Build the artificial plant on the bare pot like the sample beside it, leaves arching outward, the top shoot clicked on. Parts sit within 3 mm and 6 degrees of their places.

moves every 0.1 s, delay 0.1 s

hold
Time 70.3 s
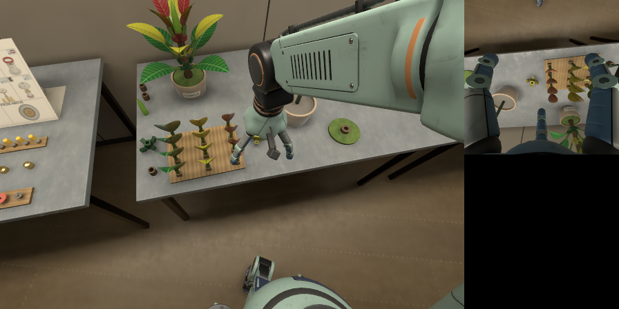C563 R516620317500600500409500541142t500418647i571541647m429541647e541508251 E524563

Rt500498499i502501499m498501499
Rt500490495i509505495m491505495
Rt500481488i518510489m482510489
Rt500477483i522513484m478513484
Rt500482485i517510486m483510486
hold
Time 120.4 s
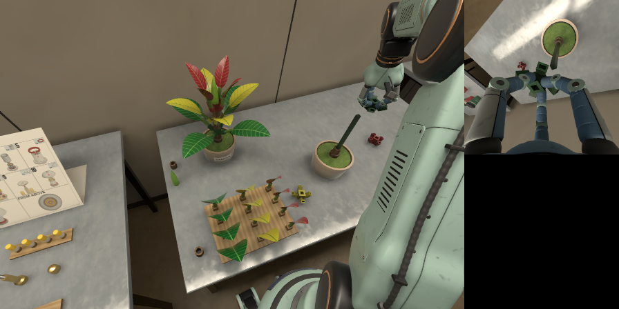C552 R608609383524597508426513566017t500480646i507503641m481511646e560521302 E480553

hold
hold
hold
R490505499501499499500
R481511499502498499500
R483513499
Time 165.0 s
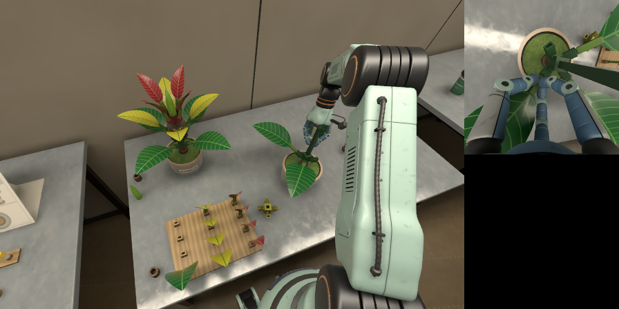C552 R574656381490594466400491502004t500485646i503501644m489507646e561552330 E480553

Rt500496500i504503500m496502500
hold
Rt500499500i506504501m499500500
Rt500501500i507504501m499500500
hold
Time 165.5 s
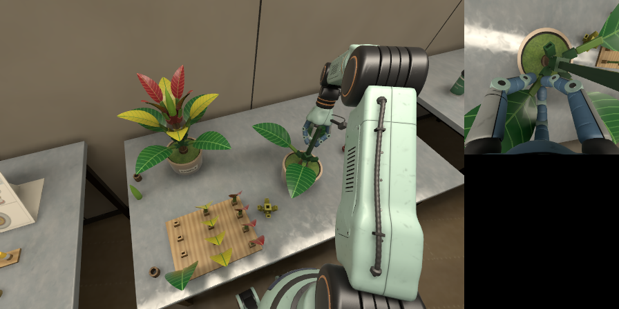C552 R574656381490594466400491502014t500482646i508504644m486509646e561552331 E480553

Ri504502501
hold
hold
R499489500
R497477501500501499500
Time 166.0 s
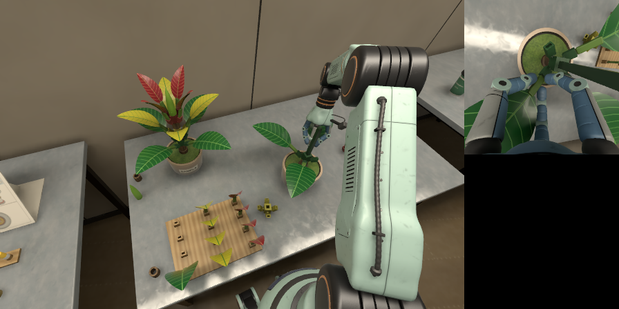C552 R574654381490594466400491502017t500483646i513507645m485509646e561551330 E480553

R489468499500503498500
R478466496499505497500i502501500
R460474490498510493500i502501501
R444484484498514490500t500499500i502502501
R437489479498517489500
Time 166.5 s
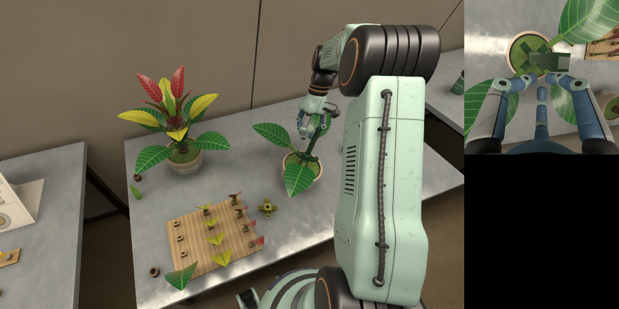C552 R557640377495594466401501517018t500483646i514508646m485509646e550539323 E480553

R438491476498519489500i501501501m499500501
R440492472498520488500
R441492468498521488500
R443493465498522488500
R447493462498522488500
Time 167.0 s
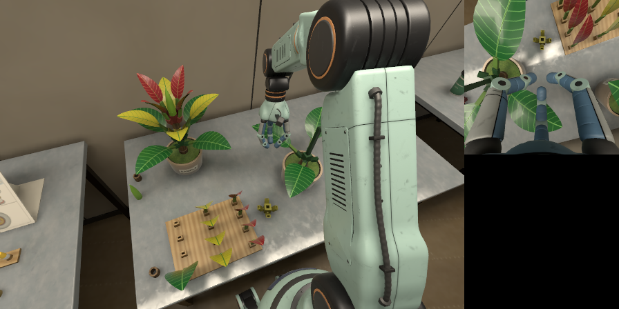C552 R525635361504593463417524551020t500482646i515509647m484509647e534529313 E480553

R449493458499523488500
R450494455499524487500
R452496455499524487500
R452498455500525486500
R453503455500526486500
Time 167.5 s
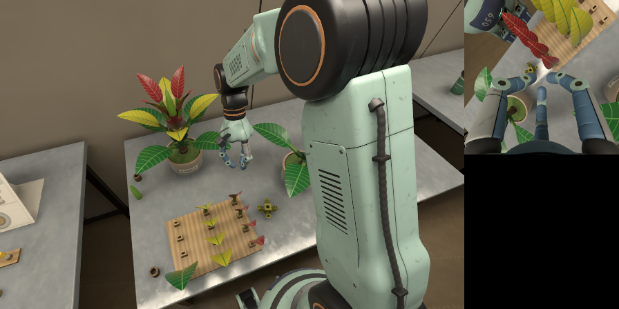C552 R499633337511591460456540580020t500482646i515509647m484509647e522522301 E480553

R455509455500527486500
R456518455500527485500
R459524456500527484500
R461531457500527484500
R464537460500526484500
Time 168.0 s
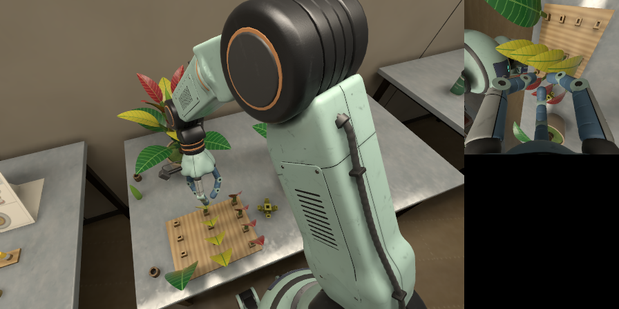C552 R476643313517588455512544589020t500482646i515509647m484509647e508526297 E480553

R466541461500526484500
R467543462501526484500
R471545464501523485500
R476546467501520487500
R485545475501514491500
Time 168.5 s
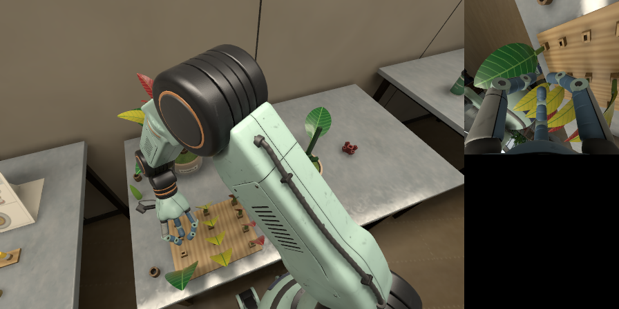C552 R460666292521583448560531574020t500482646i515509647m484509647e488542299 E480553

R494539485500507496500
R499529492500503499500
R500519496
R500508498
hold
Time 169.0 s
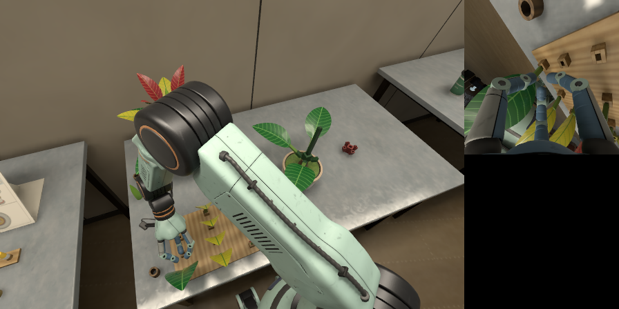C552 R459679287521582447566529570020t500482646i515509647m484509647e482552300 E480553

hold
hold
hold
R503510493
R506519486
R507519485
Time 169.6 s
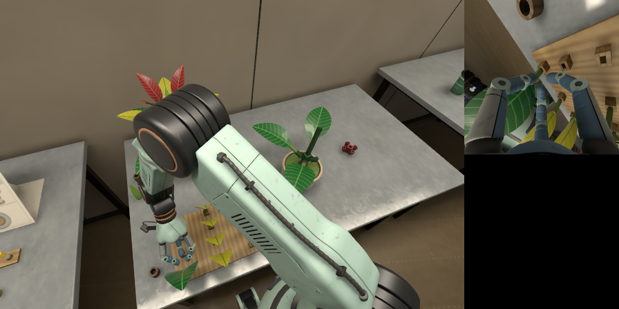C552 R460683284521582447566529570020t500482646i515509647m484509647e480554300 E480553

R506513487t500504501i495497500m505497500
R504507492
R501503497t500505500m505497500
R500501499t500501499i495497499m501500499
R500501499t500500499i495497500
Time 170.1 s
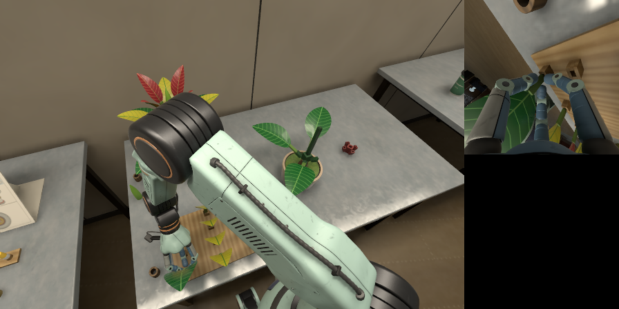C552 R462687281521582447566529570012t500485647i510506647m487508648e478556300 E480553

R501500499
Ri496497500
R500499500t500502499i498498498m502498499
Rt500506498i494496496m507495497
Rt500509496i491495493m511492494
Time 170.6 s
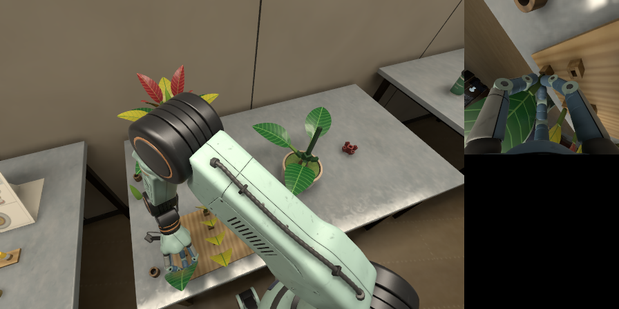C552 R462687280521582447566529570007t500485646i505502645m488508647e479556299 E480553

Rm510493494
R500498500t500506497i496498497m507494495
R500487499i497499499
R502474500500499500500i498499499
R510461505501496503500m507493496
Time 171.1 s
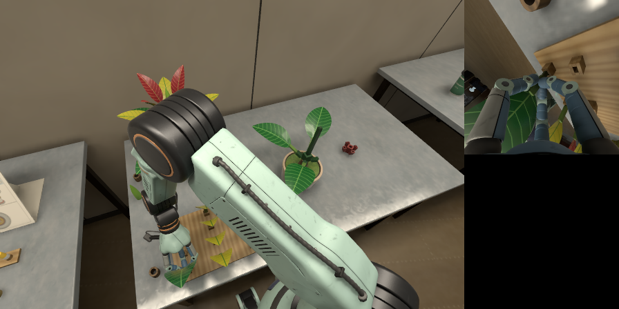C552 R462681281521582447565529570004t500486646i502501643m489508646e481551298 E480553

R518451512503492507500
R523445517505490509500
R526444519506489509500t500507497i496498498m509492495
R527442520506488509500t500508496i495497497m510492494
R527443519506487509500t500509496m510491493
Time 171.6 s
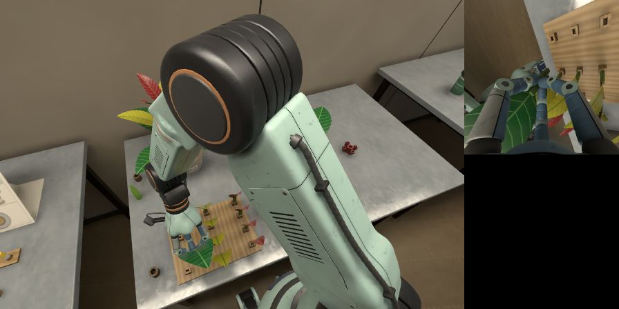C552 R474652289515590459546531583003t500486646i502501643m489507646e504523289 E480553

R527444519507487508500
R530444521507487508500
R535450524507488508500
R541456527508488508500
R547467530508489507500
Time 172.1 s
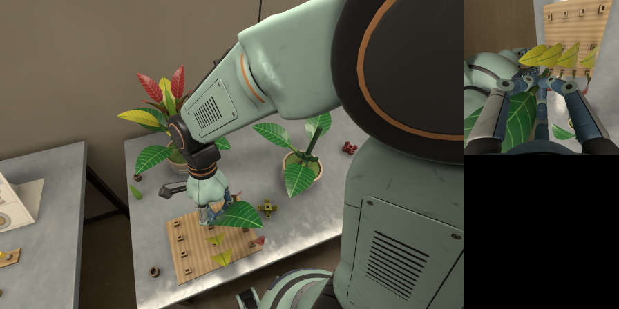C552 R492625302507596474521524595003t500487646i502501643m490507646e532507271 E480553

R552478532507491507500
R556490533506493506500
R558501534506494506500
R558510533506495505500
R557514532505497505500
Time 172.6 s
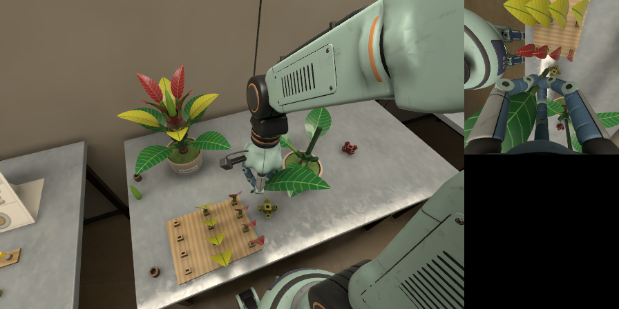C552 R521621319496599486506514599002t500487646i502501643m490507646e541504264 E480553

R558517532505497505500
R558517532505497505500
R558517532505498505500
R558517531505498505500
R558517531506497504500
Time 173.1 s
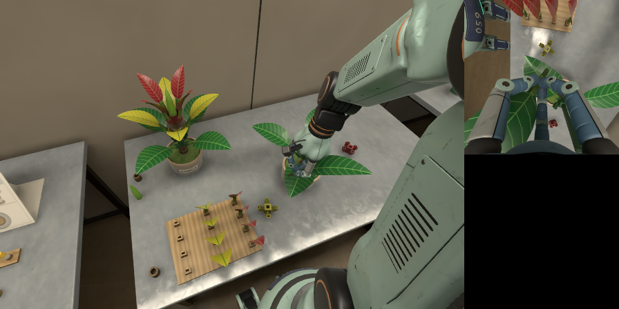C552 R551630336484599493500507600002t500487646i502501643m490507646e546508279 E480553

R557517531506497504500
R558518532505498505500
R558518532505498505500i495498498m509490494
R559518532506498505500
R557517531506498505500
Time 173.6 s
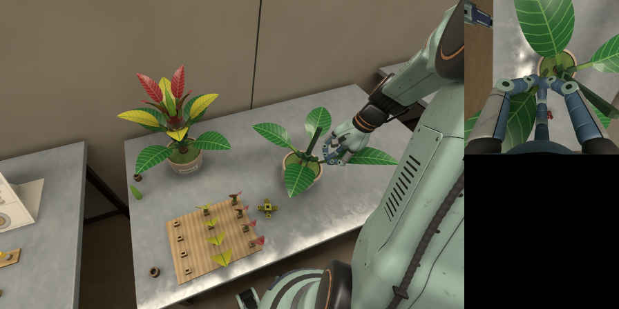C552 R581638352475597502495497600002t500487646i502501644m489507646e563518298 E480553

R556517530506498505500
R554517529505498505500
R547515525505498504500
R537512519504499503500
R525508513503499502500
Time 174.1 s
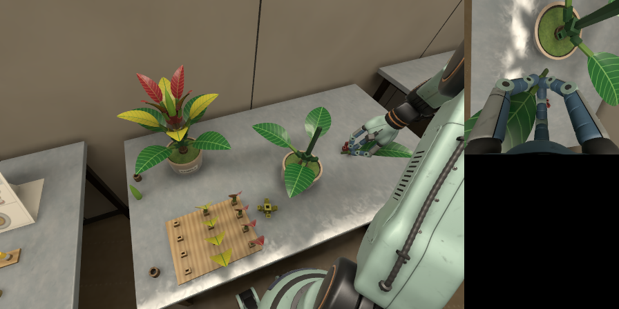C552 R607646366466594508492488599002t500487646i501500644m489506646e583535309 E480553

R515505508t500507496i498500498m508492494
R507502504t500506497i500501500m506493496
hold
hold
R499500500501500500500
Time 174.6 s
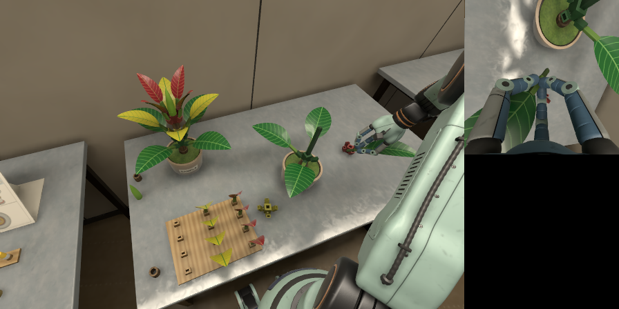C552 R611647369465593510492487599003t500487646i502501644m489507646e586538311 E480553

hold
hold
hold
B499505500
B499512500
B499520499
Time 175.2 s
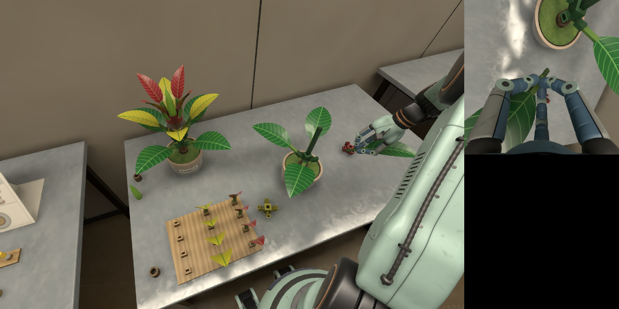C553 R611647369465593510492486599003t500487646i502501644m489507646e584538310 E480553

B498526499
B497530499
B497531500
B498529499
B499524499
